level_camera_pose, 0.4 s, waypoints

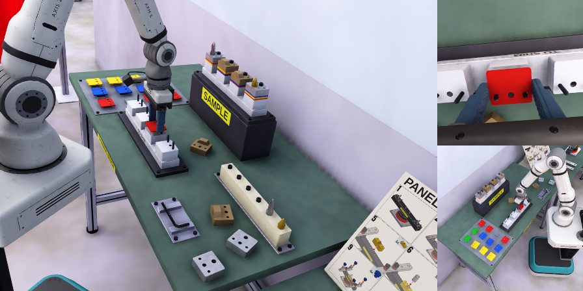R -111 603 1045, 0 100 0, -47 0 88, 55. Base. Camera 691, 7 53 84, 99 -13 0
R472651511500600500453500588055 B500500500

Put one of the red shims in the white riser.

R472654511500600500452500588070
